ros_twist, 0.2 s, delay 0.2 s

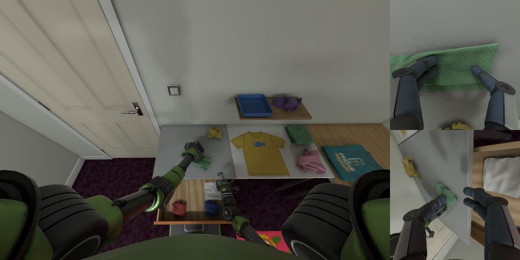R 336 -160 881, 66 11 -74, -75 2 -67, 31, tips 0 -25 146, 12 24 147, -12 23 146. L 529 32 818, -1 0 -100, 76 65 -1, 62, tips 0 40 145, 12 -39 147, -12 -40 146. Base. Head 0 55. Camera 103 -1 1778, 57 0 -82, 0 -100 0

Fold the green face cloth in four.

right_twist: {linear: {x: 0.000, y: 0.000, z: 0.000}, angular: {x: 0.00, y: 0.00, z: 0.00}}
right_gripper: {position: 0.031}
right_thumb: {thumb_x: 0.000, thumb_y: 0.000, thumb_z: 0.000}
right_index: {index_x: 0.000, index_y: 0.000, index_z: 0.000}
right_middle: {middle_x: 0.000, middle_y: 0.000, middle_z: 0.000}
left_twist: {linear: {x: -0.003, y: -0.014, z: 0.001}, angular: {x: 0.00, y: -0.02, z: -0.64}}
left_gripper: {position: 0.064}
left_thumb: {thumb_x: 0.000, thumb_y: 0.000, thumb_z: 0.000}
left_index: {index_x: 0.000, index_y: 0.000, index_z: 0.000}
left_middle: {middle_x: 0.000, middle_y: 0.000, middle_z: 0.000}
cmd_vel: {linear: {x: 0.000, y: 0.000}, angular: {z: 0.00}}
head: {pan: 0.00, tilt: 0.00}
